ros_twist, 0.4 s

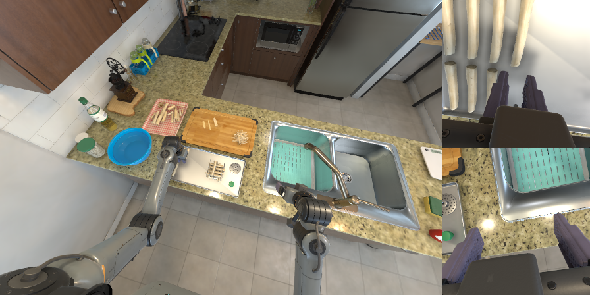R 429 -231 1161, 50 0 -87, 0 -100 0, 94. L 497 332 968, 0 0 -100, 0 -100 0, 22. Base. Head 15 63. Camera 221 16 1814, 44 12 -89, 26 -97 0

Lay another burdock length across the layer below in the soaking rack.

right_twist: {linear: {x: 0.000, y: 0.000, z: 0.000}, angular: {x: 0.00, y: 0.00, z: 0.00}}
right_gripper: {position: 0.094}
left_twist: {linear: {x: 0.000, y: 0.009, z: -0.073}, angular: {x: 0.00, y: 0.00, z: 0.00}}
left_gripper: {position: 0.022}
cmd_vel: {linear: {x: 0.000, y: 0.000}, angular: {z: 0.000}}
head: {pan: 0.00, tilt: 0.00}
